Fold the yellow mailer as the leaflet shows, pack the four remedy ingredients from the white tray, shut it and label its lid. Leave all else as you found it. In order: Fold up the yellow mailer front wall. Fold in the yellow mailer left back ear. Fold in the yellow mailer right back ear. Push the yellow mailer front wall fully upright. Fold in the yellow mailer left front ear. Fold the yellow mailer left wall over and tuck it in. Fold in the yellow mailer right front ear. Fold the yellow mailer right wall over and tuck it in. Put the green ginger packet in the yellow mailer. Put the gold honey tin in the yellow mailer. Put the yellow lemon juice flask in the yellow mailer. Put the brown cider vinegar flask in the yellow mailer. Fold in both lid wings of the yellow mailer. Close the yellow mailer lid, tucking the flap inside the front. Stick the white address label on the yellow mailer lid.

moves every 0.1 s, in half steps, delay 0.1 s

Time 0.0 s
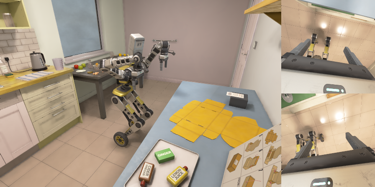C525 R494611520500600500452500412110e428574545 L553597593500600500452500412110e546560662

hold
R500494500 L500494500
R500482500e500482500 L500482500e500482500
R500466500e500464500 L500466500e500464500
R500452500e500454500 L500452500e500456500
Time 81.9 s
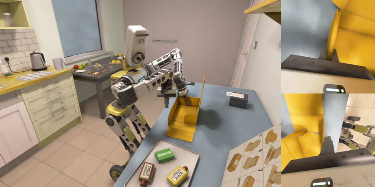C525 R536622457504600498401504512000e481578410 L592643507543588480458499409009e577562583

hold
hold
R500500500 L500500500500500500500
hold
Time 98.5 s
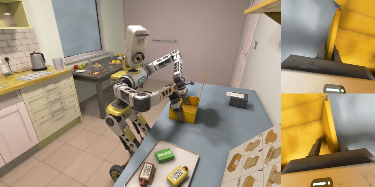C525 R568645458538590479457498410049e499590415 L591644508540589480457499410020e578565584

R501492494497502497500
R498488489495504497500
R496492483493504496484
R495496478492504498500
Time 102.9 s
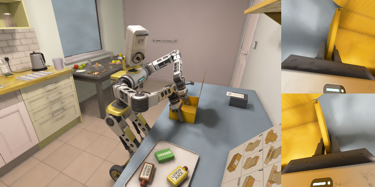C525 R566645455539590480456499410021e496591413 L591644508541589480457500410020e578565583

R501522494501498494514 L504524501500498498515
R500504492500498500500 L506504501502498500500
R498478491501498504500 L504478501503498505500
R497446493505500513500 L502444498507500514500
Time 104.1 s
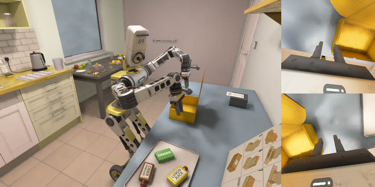C525 R553622434521597487439503421048e479583408 L589613526514599493457499410035e571559601

R447510408505530503540 L498464584503500503500e472506570
R447512408505530505525 L498478553
R449512407503530505500
R449510407503528505500
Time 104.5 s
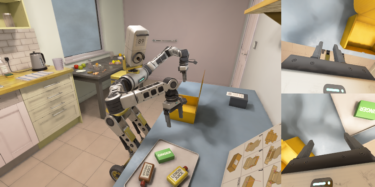C525 R542624414516598487423504437100e465587405 L589608537513599494457500410035e567560611

R447510408501528504500
R446510410501530506500 L500502500
R446510410501530506500
R446510410501528504500e467502503
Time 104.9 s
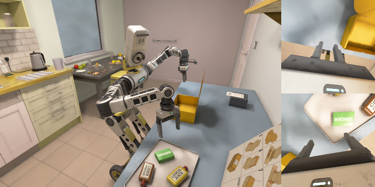C525 R530626395509599486411502455100e456590405 L589608537513599494457500410035e568560611

R448508414501526504500
R467504447500518502500
hold
R500500498
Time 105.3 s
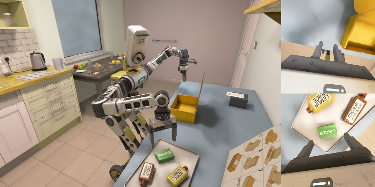C525 R523627383505599486406500467100e451590406 L589608537513599494457500410035e568560611

R502500500
hold
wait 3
L498500502
R498500500 L495498503
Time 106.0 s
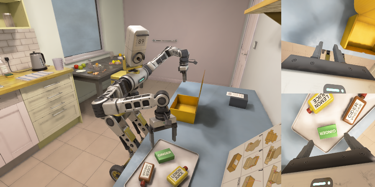C525 R523627383505599485406500467100e452590406 L588608537513599494457500410035e567560611

hold
L500498502
hold
hold
R505538495500500500503
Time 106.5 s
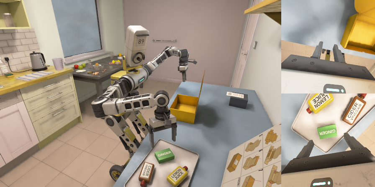C525 R523627383505599485406500466100e451590406 L588607538513599494457500410035e567560611

R508572490500502500500
R507578489
R504560491
R503540495
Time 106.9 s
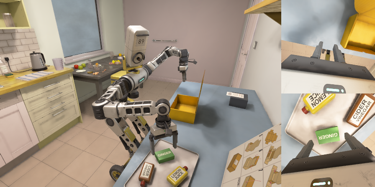C525 R524640381505599485405500467103e452594405 L588607538513599494457500410035e567560611

R503526497
R500512498
hold
hold
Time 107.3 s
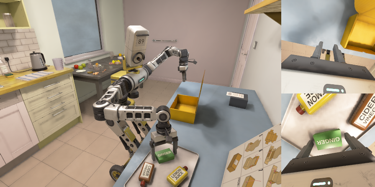C525 R525645381505599485405500467103e452594405 L588607538513599494457500410035e567560611

R500500500500500500497
hold
R500500500500500500497
hold
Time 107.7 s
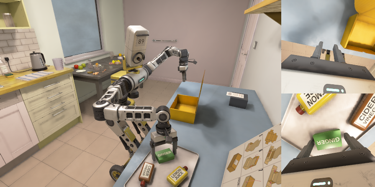C525 R525645380505599485405500467097e452594405 L588607538513599494457500410035e567560611

R500500502500500500497
hold
R500500500500500500497
hold
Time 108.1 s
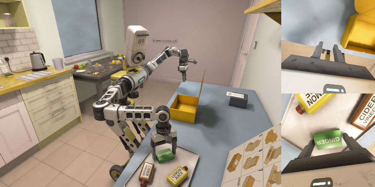C525 R524645381505599485405500467091e451594405 L588607538513599494457500410035e567560611

R500500500500500500497
hold
R500500500500500500497
hold
